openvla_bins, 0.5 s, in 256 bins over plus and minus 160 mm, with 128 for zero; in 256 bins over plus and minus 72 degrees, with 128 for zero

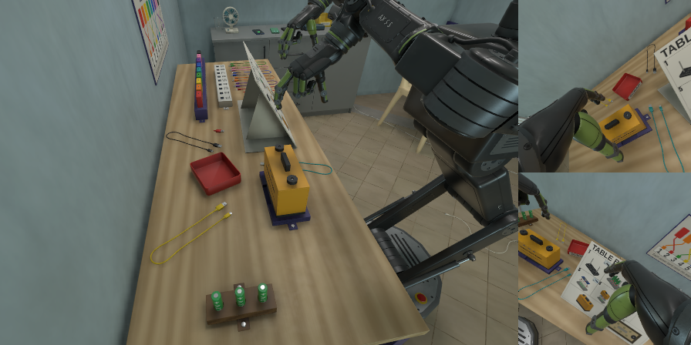R 135 -389 832, 6 87 49, -96 18 -20, 96, tips 15 -12 123, 24 105 124, 6 106 125, -10 40 66, -22 39 60. L 105 -178 628, 1 75 67, 98 -12 13, 96, tips 15 12 123, 23 -106 124, 6 -106 125, -10 -40 66, -22 -39 60. Base. Camera 566, 0 -74 -67

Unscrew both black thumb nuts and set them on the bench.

123 149 109 124 122 122 255 128 128 128 128 128 128 128 128 128 128 128 128 128 128 128 128 128 128 128 128 128 255 128 128 128 128 128 128 128 128 128 128 128 128 128 128 128 128 128 128
